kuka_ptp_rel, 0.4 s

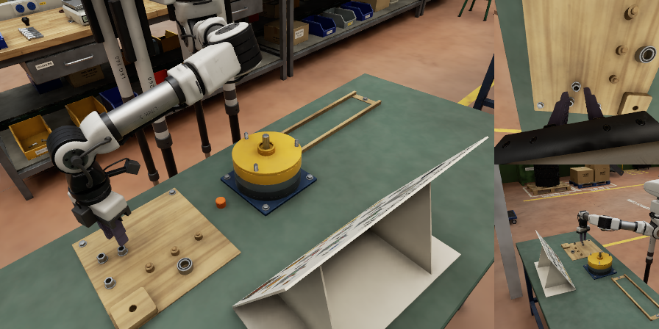R joints 16 102 103 83 77 79 -24, 570 -484 56, 1 1 -100, 95 31 1, 28. Torso joints 650. Base. Camera 1119 -533 591, -63 46 -63, 64 76 -8

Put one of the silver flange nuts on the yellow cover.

PTP_REL {A1 0.61, A2 -2.36, A3 1.91, A4 -0.37, A5 1.99, A6 -2.19, A7 0.10}
